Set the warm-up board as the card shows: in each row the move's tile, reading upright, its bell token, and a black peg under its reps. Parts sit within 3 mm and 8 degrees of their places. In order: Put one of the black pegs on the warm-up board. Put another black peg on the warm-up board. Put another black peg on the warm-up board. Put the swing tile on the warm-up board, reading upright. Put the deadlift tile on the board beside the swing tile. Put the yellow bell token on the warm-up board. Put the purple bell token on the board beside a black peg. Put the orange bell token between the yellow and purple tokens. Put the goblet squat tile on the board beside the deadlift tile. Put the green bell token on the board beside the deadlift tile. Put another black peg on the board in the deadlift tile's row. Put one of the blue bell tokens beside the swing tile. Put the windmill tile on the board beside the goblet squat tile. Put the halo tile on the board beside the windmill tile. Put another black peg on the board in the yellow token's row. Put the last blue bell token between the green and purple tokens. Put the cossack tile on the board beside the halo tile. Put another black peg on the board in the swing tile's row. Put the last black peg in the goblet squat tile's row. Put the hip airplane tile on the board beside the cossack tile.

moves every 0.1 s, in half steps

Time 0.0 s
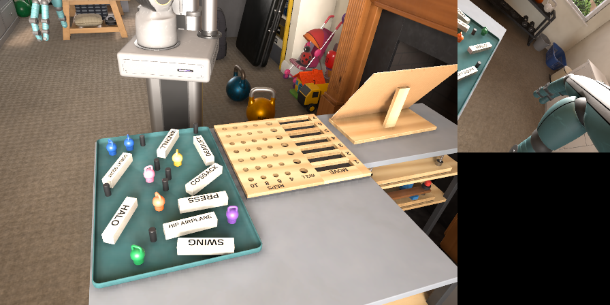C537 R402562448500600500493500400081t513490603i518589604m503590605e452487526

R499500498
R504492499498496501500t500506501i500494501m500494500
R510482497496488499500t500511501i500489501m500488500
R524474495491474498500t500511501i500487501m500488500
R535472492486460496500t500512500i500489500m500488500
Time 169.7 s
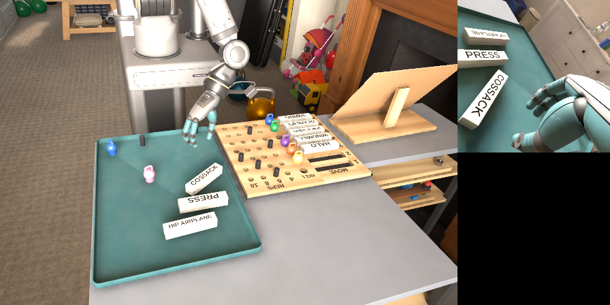C537 R487615418500600497422498438036t512515605i518563606m503564606e469506463

R314492527504588499500
R314496527504590499500
R314502527504588499500
R318508526504588499500
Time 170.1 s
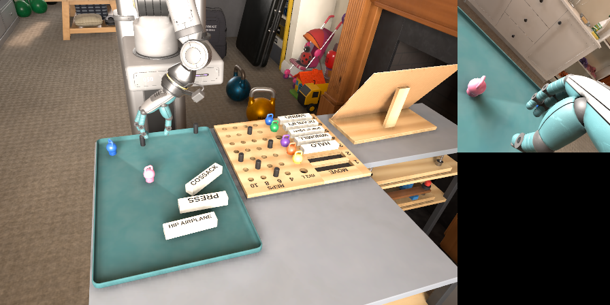C537 R458615422500600499402500480036t512515605i518563606m503564606e460502464

R330512524502582499500
R346518522502572499500
R376524519502558499500
R408528514502542499500
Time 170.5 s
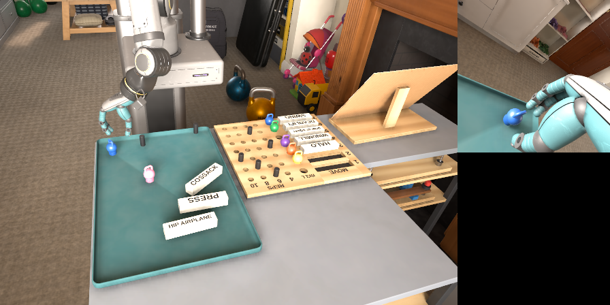C537 R435618426500600500402500518036t512515605i518563606m503564606e451503462

R446522507500526500500
R472514504
R490506501
hold
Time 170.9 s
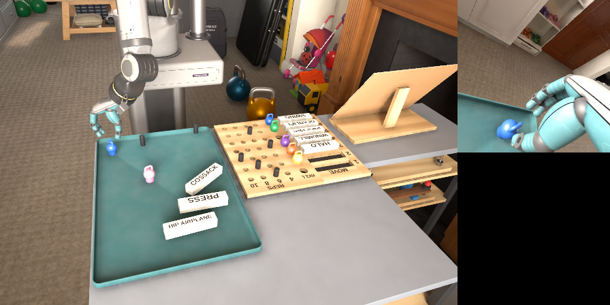C537 R430620427500600500404500526036t512515605i518563606m503564606e448505460

hold
hold
R502510499501500502500
R502522499
R502538499
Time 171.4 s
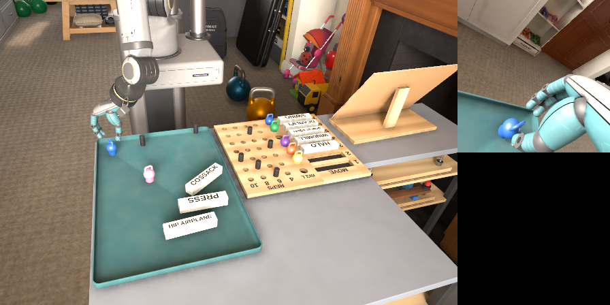C537 R430622427500600500404500526036t512515605i518563606m503564606e448506459

R499546498
R499544498
R500536500t500504500i500497500m500496500
R500524500t500506500i500494500m500494500
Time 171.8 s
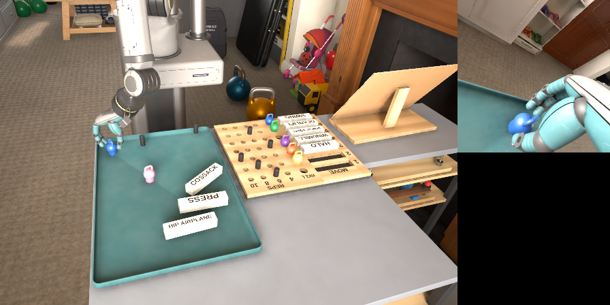C537 R430629427499600500404499526032t512517605i518562606m503562606e449510455

Rm500494500
Rt500505500i500494500m500494500
Rt500505500i500494500m500494500
R500500500502500499500t501500500i500496500m500494500
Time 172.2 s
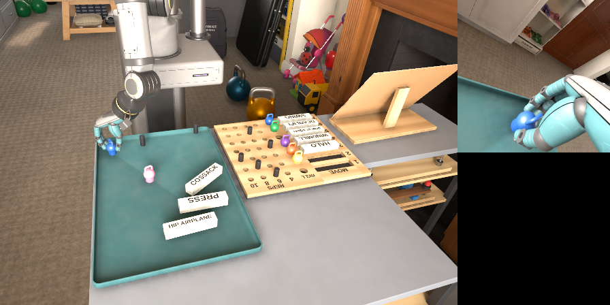C537 R430630427499600500404500526022t512521605i518556606m503555606e449512454

Rt501503499m500498499
Rt501508498i499496498
Rt500511497i499496498m500499498
Rt500511498i499494499m501497499
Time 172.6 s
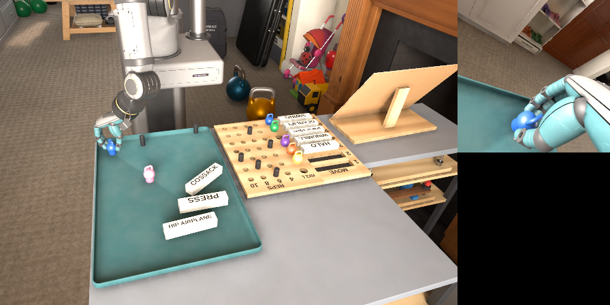C537 R430630427500600501404500526021t513522604i518556605m503555605e449512453

Ri500494499
R502498499
R506486500500498500500
R518470503500494500500
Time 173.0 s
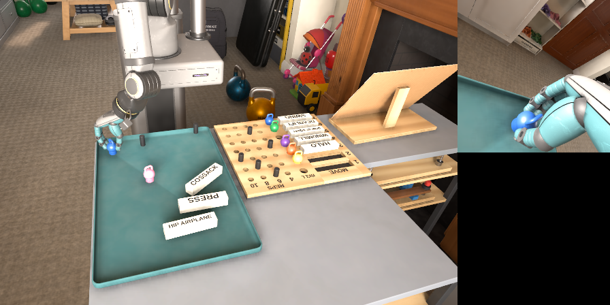C537 R431629427500600501403499526021t512522605i518555606m504555606e449511454

R544456508500488500500
R570450513500480500500e534460538
R599452519500474500500
R621458523500468500500
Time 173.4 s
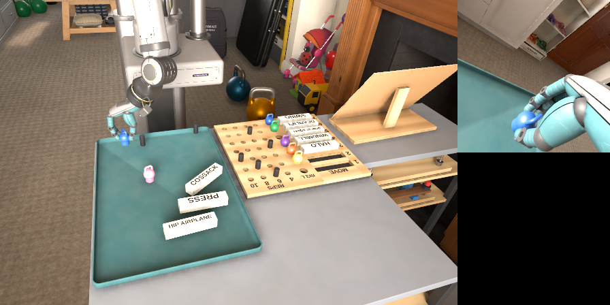C537 R442622429500600500401499516021t512522605i518555606m504555606e453506459

R633466526500464500500
R639472528500462500500
R641478528500462500500
R642482530500462500500
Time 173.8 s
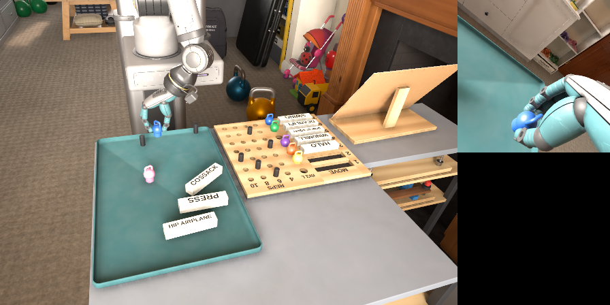C537 R463617433499600500400499496021t512522605i518555606m504555606e461503464

R641484528500462500500
R642488530502460499500
R643490527501460498500
R644492529501460498500
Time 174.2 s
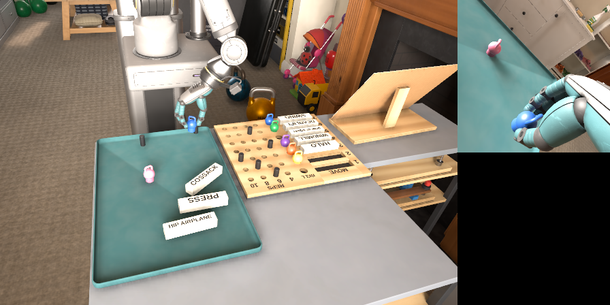C537 R486615437499600500403499475021t512522605i518555606m504555606e469504465

R643494527499462498500
R642498530499462498500
R642500530500460500500
R642502530500460500500
